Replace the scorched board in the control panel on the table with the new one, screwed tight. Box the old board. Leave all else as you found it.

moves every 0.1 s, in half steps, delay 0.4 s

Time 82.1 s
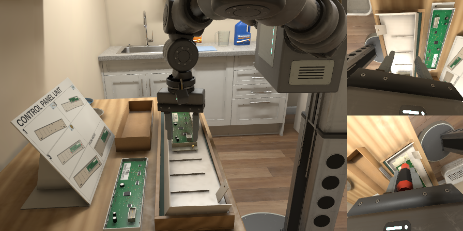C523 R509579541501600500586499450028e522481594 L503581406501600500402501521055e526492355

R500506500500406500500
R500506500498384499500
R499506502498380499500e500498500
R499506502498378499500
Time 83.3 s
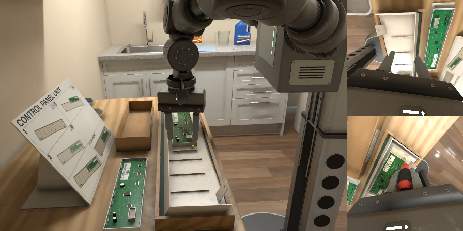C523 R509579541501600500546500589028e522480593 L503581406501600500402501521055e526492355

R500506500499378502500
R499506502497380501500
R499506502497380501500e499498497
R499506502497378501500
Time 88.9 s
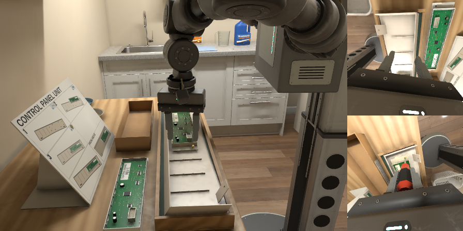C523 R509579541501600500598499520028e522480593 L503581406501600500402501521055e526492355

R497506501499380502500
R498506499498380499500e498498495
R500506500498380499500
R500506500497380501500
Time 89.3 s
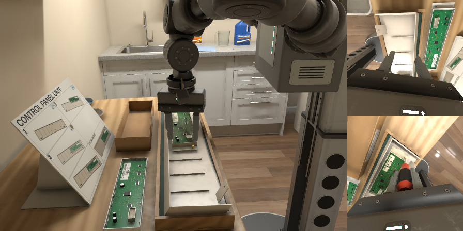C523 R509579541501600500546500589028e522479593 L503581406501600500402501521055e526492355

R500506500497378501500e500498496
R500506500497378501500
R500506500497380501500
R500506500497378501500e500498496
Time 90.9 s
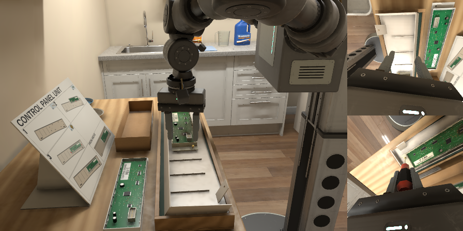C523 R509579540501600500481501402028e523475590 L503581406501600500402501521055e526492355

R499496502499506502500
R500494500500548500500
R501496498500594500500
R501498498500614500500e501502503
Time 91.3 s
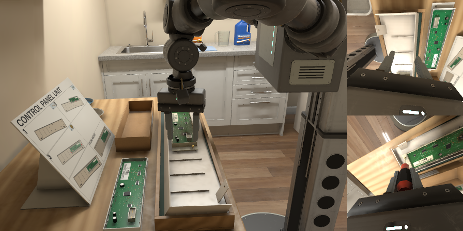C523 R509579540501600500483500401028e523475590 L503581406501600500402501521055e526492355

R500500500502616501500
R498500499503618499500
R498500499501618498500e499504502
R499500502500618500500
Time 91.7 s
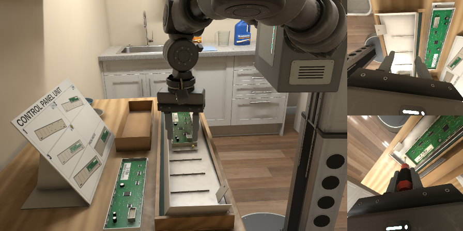C523 R509578540501600500432500427028e523476591 L503581406501600500402501521055e526492355

R499498502502618501500
R502498501502618501500e498502499
R500500500502616501500
R500500500502618501500e500502500
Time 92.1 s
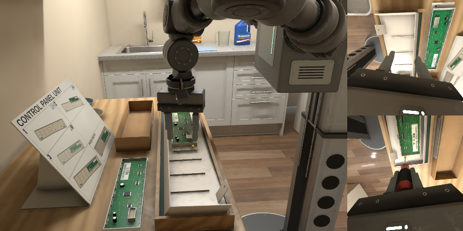C523 R508578540502600500400502497028e523476591 L503581406501600500402501521055e526492355

R499500502501620498500
R501498503501618498500e501502503
R501500503502618501500
R502500501502618501500
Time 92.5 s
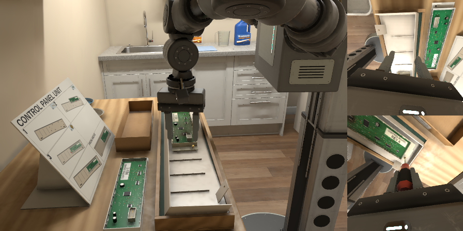C523 R508578540501600500444501583028e523478592 L503581406501600500402501521055e526492355

R502500501503618499500e500502500
R500500500503618499500
R501498498502618501500
R503498499502618501500e500500504
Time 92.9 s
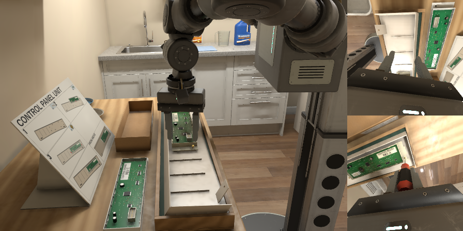C523 R508578541501600500529500596028e523479593 L503581406501600500402501521055e526492355

R502500501500618500500
R502500501500618500500e501502503
R500500500501618498500
R501500498503618499500
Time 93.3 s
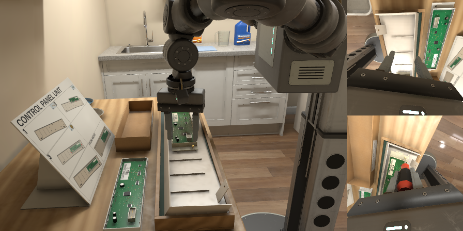C523 R509578541501600500593499536028e522479593 L503581406501600500402501521055e526492355

R501500498503620499500e498502499
R501498498502618501500
R501498498500610500500
R502506501500568500500e499504502
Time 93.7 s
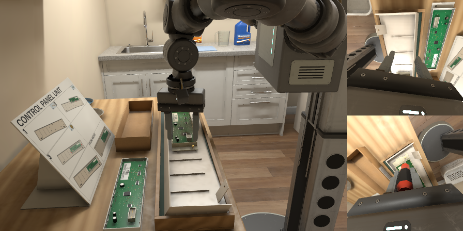C523 R509578541501600500587499450028e522481594 L503581406501600500402501521055e526492355

R501510503500514500500
R500506500500454500500
R500506500500406500500
R499506502497386501500e500498496
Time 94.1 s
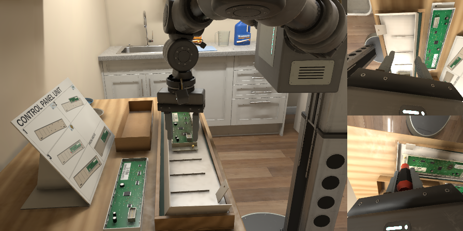C523 R509579541501600500531499405028e522481594 L503581406501600500402501521055e526492355

R499506502497382501500
R499506502498380499500
R499506502498378499500
R499506502498378499500e499498497
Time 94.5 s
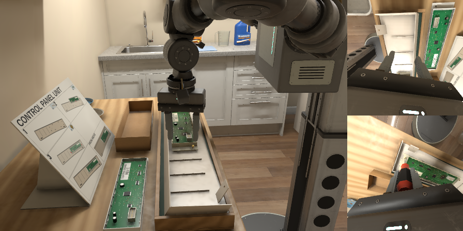C523 R509579541501600500569499428028e522481593 L503581406501600500402501521055e526492355

R500506500497378501500
R500506500497380501500
R500506500498378499500e498498495
R498506499498380499500
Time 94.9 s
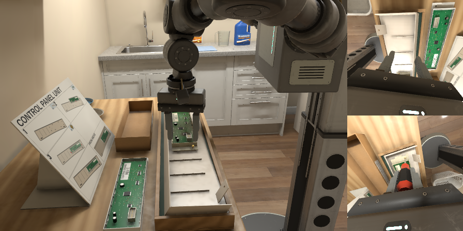C523 R509579541501600500598499520028e522480593 L503581406501600500402501521055e526492355

R500506500498380499500
R500506500497380501500e499498497
R500506500497378501500
R500506500497380501500
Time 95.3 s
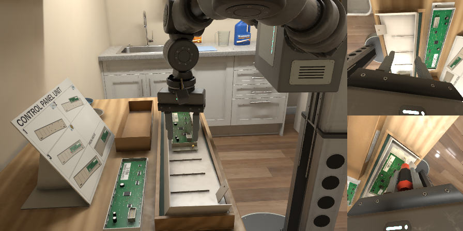C523 R508579541501600500545499589028e522479593 L503581406501600500402501521055e526492355

R500506500498380499500e499500497
R500506500498380499500
R500506500497380501500e500498496
R500506500497378501500
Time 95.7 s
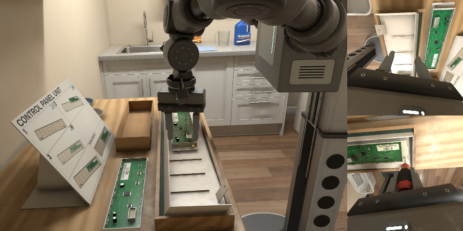C523 R508579541501600500469500595028e522478592 L503581406501600500402501521055e526492355

R500506500497378501500
R500506500498378499500e499498497
R500506500498380499500
R502506501497380501500
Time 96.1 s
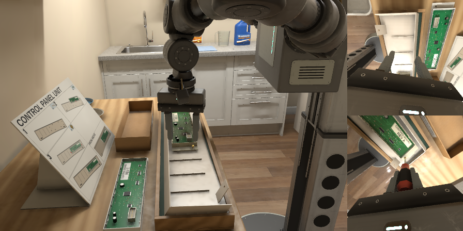C523 R509579540501600500403501525028e522477591 L503581406501600500402501521055e526492355

R502506501497378501500e499498497
R501506503497380501500
R499506502498388499500
R500506500500430500500
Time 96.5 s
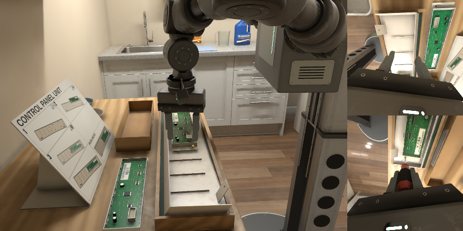C523 R509579540501600500420501440028e523477591 L503581406501600500402501521055e526492355

R500506500500474500500
R500506500500494500500
hold
R499500502 L500500504500500500467
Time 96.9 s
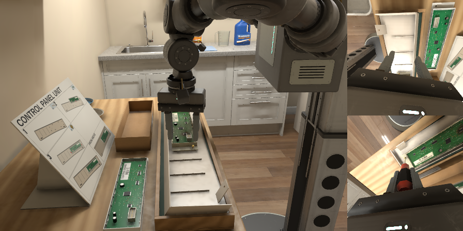C523 R509579540501600500481500402028e523476591 L503581406501600500402501521055e526492355

R499478502 L505508525500496500500
R499454502500502500500e524462502 L509514550500492500500
R502444505500520500500 L515520574500490500500
R504450509500540500500 L520524590500486500500
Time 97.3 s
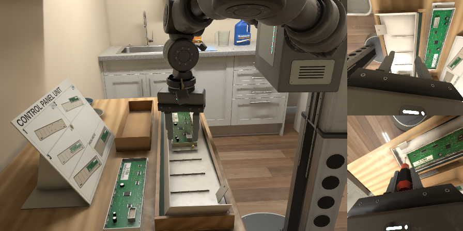C523 R509579540501600500484500401028e523476591 L503581406501600500402501521049e526492355

R503470515500562500500 L521528604500484500500
R501488519501578498500 L520532611500484500500e432508611
R500496521501586498500 L521534613500484500500e438510621
R500496521502586501500 L522534607502484501500e449520616
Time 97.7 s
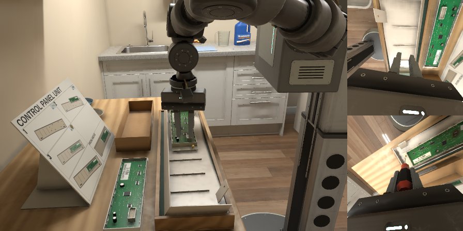C523 R509568541501600500469500405028e529469592 L506585421501600500401501514022e515492367

R504494518502586501500 L519538587502486501500
R504494518502588501500e512498516 L514546562503490499500
R502494517502588501500e513496514 L508548532
R502496517500588500500e512500516 L502544508500498500500
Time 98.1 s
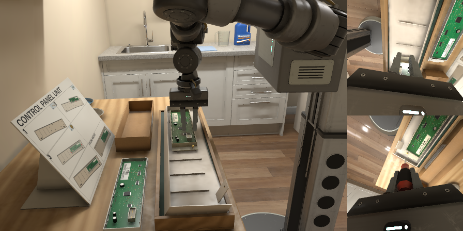C523 R509566546501600500419501441028e531469596 L510593446501600499400501501022e501495393

R502496517500586500500e513502518 L500526500
R501494519503586499500e510502515 L500508500
R503494520503588499500e510502515
R503494520502588501500e513502518
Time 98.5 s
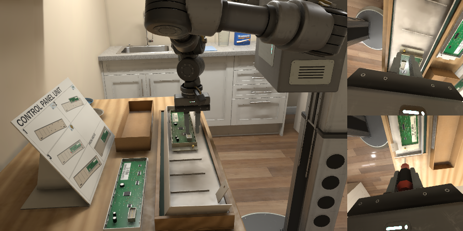C523 R510565550501600500400501504028e534468600 L512603454501600500400501496022e497504403

R504496518502588501500e513502518
R502496517500588500500e512502516
R501496519500588500500e513500514
R503494520502588501500
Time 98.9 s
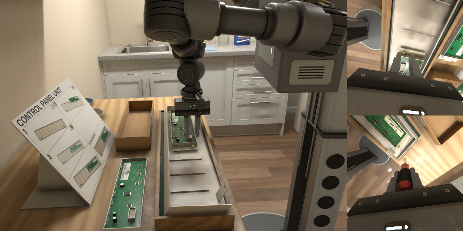C523 R510564554501600500424501565028e537469604 L512604454501600500400501496022e496505404

R503494520503586499500
R503494520503588499500
R501496519500588500500e514502512
R501496519500586500500e516500513
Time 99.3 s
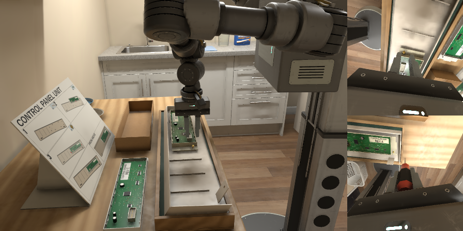C523 R510564558501600500473501596028e539469607 L512604454501600500400501496022e496505404

R504496518503586499500e512502516
R504494518503588499500e511502513
R502494517502586501500e513502514
R501496519502582501500e515502515
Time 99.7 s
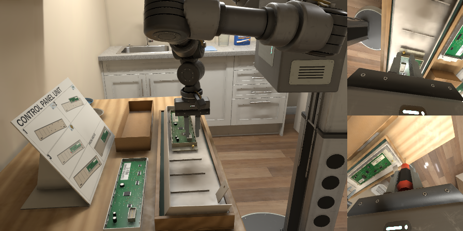C523 R511563563501600500545500589028e542470611 L512604454501600500400501496022e496505404

R502496517500574500500e512502511
R501496514500564500500
R502498510500548500500
R502498505501534498500
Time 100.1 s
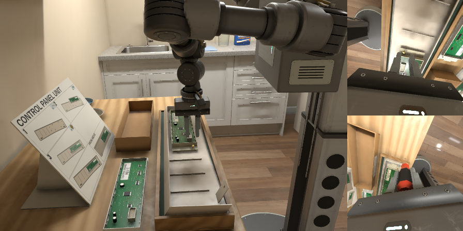C523 R511562567501600500590499544028e545471614 L512604454501600500400501496022e496505404

R501498503501518498500
R500498500500506500500
hold
hold
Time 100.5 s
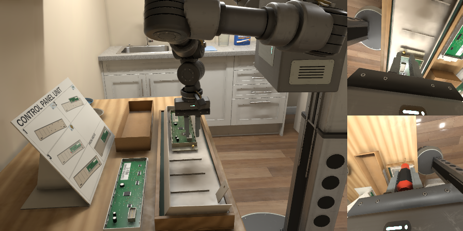C523 R511561569501600500600499506028e546472616 L512604454501600500400501496022e496505404

R502500501
hold
hold
L500516500
L502534501
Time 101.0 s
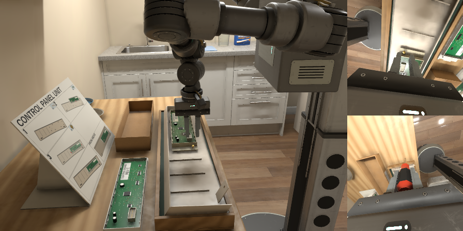C523 R512561569501600500600499504028e547472616 L512604454501600500400501496022e496505404

L502540501
L502538501
L502532501
L503524499
L503512499
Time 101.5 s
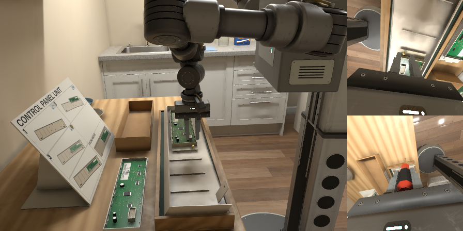C523 R512561569501600500600499504028e547472616 L512608454501600500400501496022e496510404

hold
L500500500
hold
L500500500500500500496
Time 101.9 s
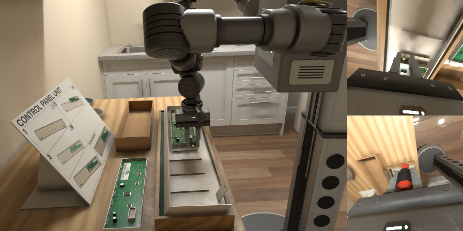C523 R512561569501600500600499504028e547472616 L512615454501600500400501496022e495515405

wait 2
L500500500500500500496
hold
L502500501500500500497
hold
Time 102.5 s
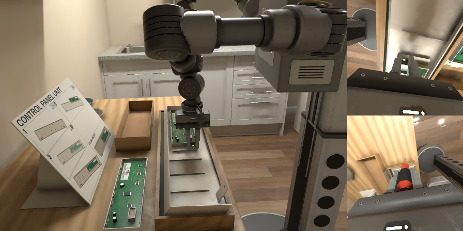C523 R512561569501600500600499504028e547472616 L512615454501600500400501496018e495515405

L501500498500500500497
hold
hold
hold
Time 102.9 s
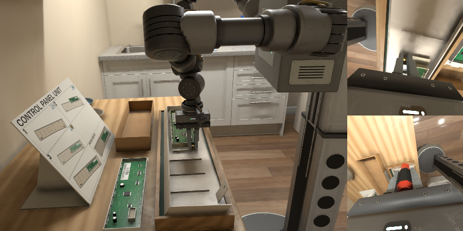C523 R512561569501600500600499504028e547472616 L512615455501600500400501496011e495515405

L500500500500500500497
hold
hold
L501496498
L500492500
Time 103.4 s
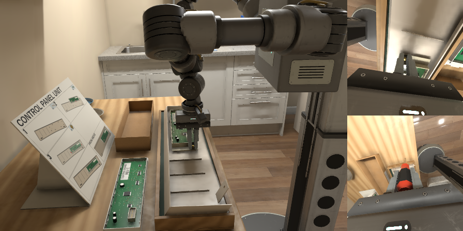C523 R512561569501600500600499504028e547472616 L512615455501600500400501496008e495515405

hold
hold
hold
L500474500
L498448495
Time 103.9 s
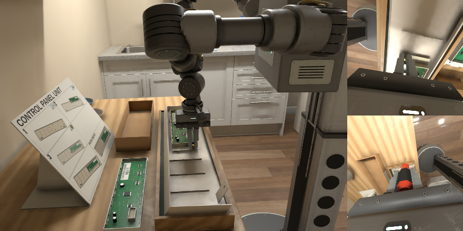C523 R512561569501600500600499504028e547472616 L512614455501600500400501496008e495514405

L488438476e512442461
L476446451e520446433
L462468423e528468409
L453492402500500500500e536492394
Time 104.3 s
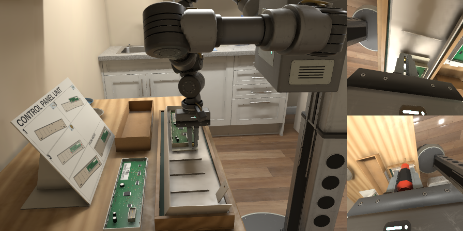C523 R511561569501600500600499504028e547472616 L512610454501600500400501496008e496509404

L448502393e543500394
L447500392e548500401
L448498393e552500407
L450500394e551502418
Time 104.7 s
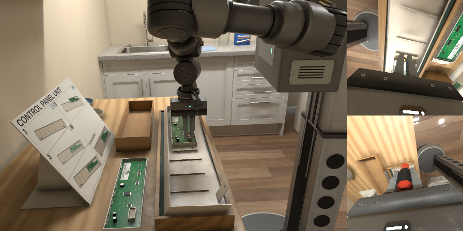C523 R512561570501600499600499504028e547472616 L506601442501600500400501496008e502502385

L448500393e547504432
L447500392e544502444
L446502394e539504453
L447500395499500502500e534502462
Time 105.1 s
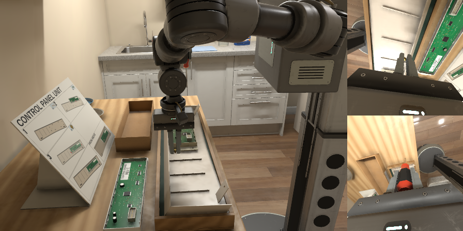C523 R511561569501600500600499504028e547472616 L496601421501600500400501496008e511502369

L447500395e529510468
L448502397e519520476
L452520407
L460540422499500502500
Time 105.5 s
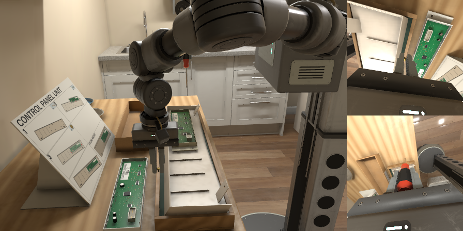C523 R512561569501600500600499504028e547472616 L484601394501600500400501496008e522504355

L475556453e491540504
L491562484e492546502
L497554501
L501540503
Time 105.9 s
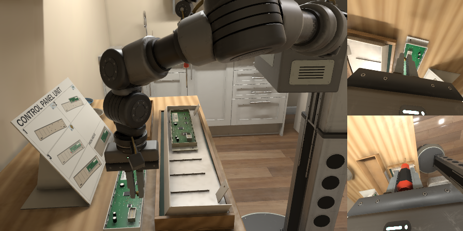C523 R512561569501600500600499504028e547472616 L473604372501600501400501496008e524509352

L501522503
L499506502
hold
hold
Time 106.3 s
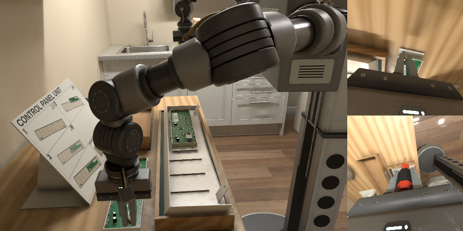C523 R512561569501600500600499504028e546471616 L471616368500600500400500496008e522517353

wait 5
L504516502500498500500
L506530506
L504530505
L501522503
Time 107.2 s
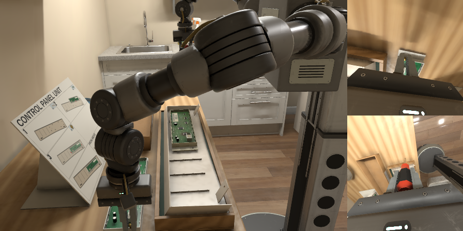C523 R512561569501600500600499504028e546471616 L471618368500600500400500496008e522517353

L500512500
hold
hold
hold
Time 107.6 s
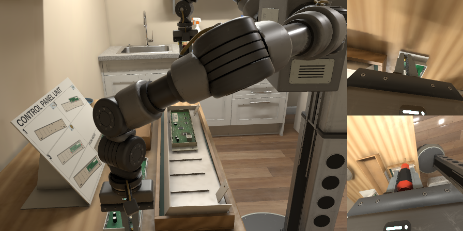C523 R512561569501600500600499504028e546471616 L472623369500600500400500496008e521521354

L500500500
L500502500
L502506501
L502510501
L500510500
L500506500
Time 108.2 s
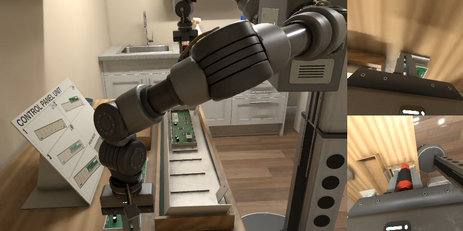C523 R512561569501600500600499504028e546471616 L472624369500600500400500496008e521521354

hold
hold
L500500500500500500514
hold
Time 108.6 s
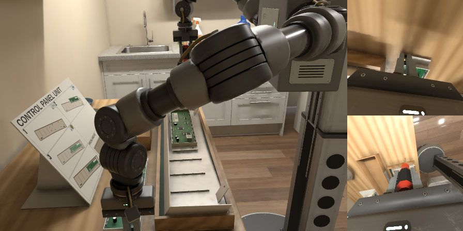C523 R512561569501600500600499504028e546471616 L472626369500600500400500495008e521522355

hold
hold
hold
hold
L500474500
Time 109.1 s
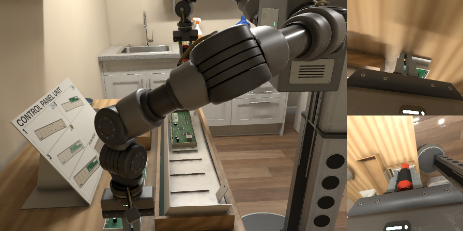C523 R512561569501600500600499504028e546471616 L472627369500600500400500496017e521523355

L500446500
L500422500
L502412501
L500412500e510450494
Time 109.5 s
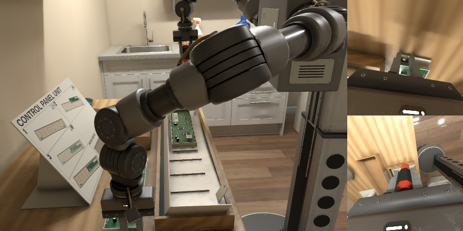C523 R511561569501600500600499504028e546471616 L472625369500600500400500496022e521521354

L500422500e508452498
L500436500
L500452500
L500474500
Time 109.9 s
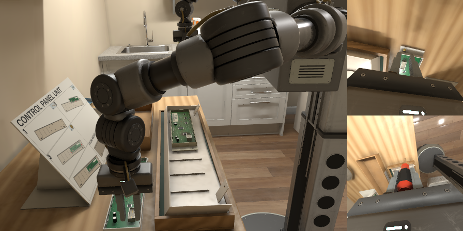C523 R512561569501600500600499504028e547472616 L472607369499600500400499496022e525512351

L500492500
hold
hold
L514494521
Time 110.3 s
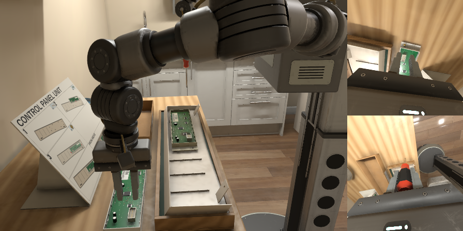C523 R512561569501600500600499504028e547472616 L472596369500600500400500496022e526506351

L529486543
L540478560
L549474574e504476502
L555472584e495464513
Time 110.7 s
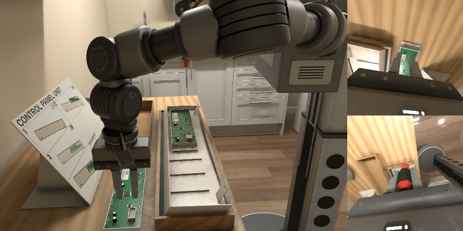C523 R511561569501600500600499504028e547472616 L473595371500600500400500495022e526506350

L559470593
L561468594
L558470590e480468530
L552474580e478456536
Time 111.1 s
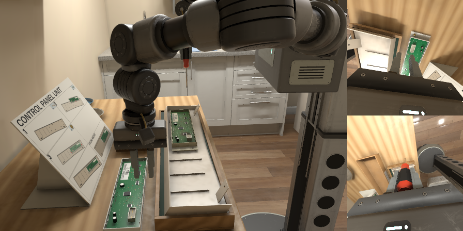C523 R512561569501600500600499504028e547472616 L483590387499600500400499495022e527501351

L546478567e479460539
L535482553
L527488539
L514494521
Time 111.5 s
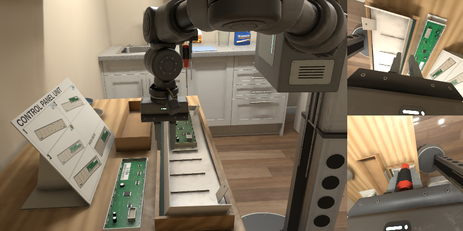C523 R512561569501600500600499504028e547472616 L493584404499600500400499496022e525496354

hold
hold
hold
B500500499
